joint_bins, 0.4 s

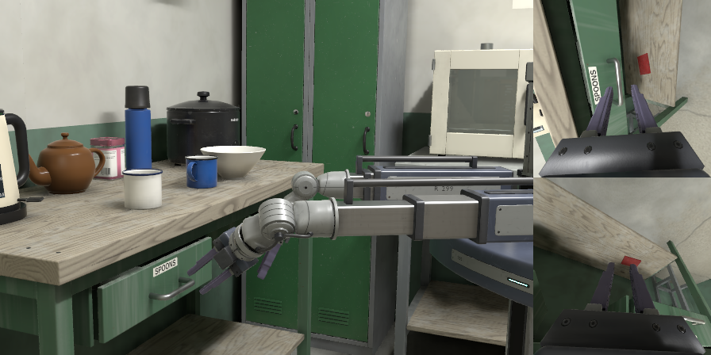R joints 20 2 17 0 -65 0, 539 -348 667, 40 -14 -91, 34 94 0, 28. L joints -15 97 123 40 -55 42, 751 -145 733, 42 -65 -63, -45 45 -77, 33. Torso joints 393. Camera 1054 988 1122, -36 -92 -15, -93 36 1

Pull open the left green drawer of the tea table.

128 128 128 128 128 128 88 120 141 141 108 123 147 106 128
